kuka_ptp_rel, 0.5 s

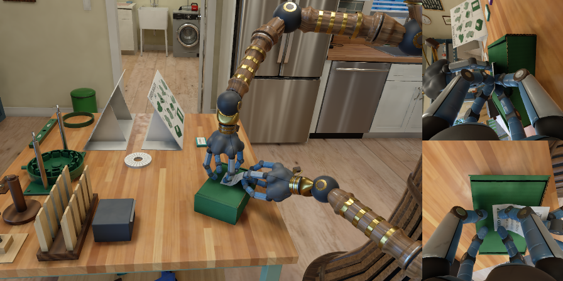R joints 10 97 -129 83 -77 53 128, 704 3 93, 1 0 -100, -48 88 -1, 41, tips 0 -30 179, 31 0 179, -1 31 179, -31 1 179. L joints 90 36 -134 120 -19 -29 91, 616 29 106, 82 -49 -31, -55 -49 -68, 2, tips 0 16 174, 11 4 170, 1 -6 170, -14 -1 176. Torso joints 393. Base. Camera 655 959 748, 9 -87 -48, -99 -13 5

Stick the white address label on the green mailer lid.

R: PTP_REL {A1 0.00, A2 -0.03, A3 0.05, A4 -0.13, A5 0.10, A6 0.09, A7 -0.16}
R: GRIP(44.5)
R: SET_middle({middle_x 1.1, middle_y -1.4, middle_z -1.3})
R: SET_ring({ring_x 0.4, ring_y -1.0, ring_z 0.0})
L: PTP_REL {A1 1.64, A2 3.60, A3 -4.58, A4 2.81, A5 -6.56, A6 -0.94, A7 7.30}
L: GRIP(0.0)
L: SET_thumb({thumb_x 0.0, thumb_y 9.0, thumb_z 5.0})
L: SET_index({index_x 10.7, index_y 0.8, index_z 6.3})
L: SET_middle({middle_x -1.0, middle_y -7.6, middle_z 5.3})
L: SET_ring({ring_x -10.1, ring_y -1.3, ring_z 8.3})
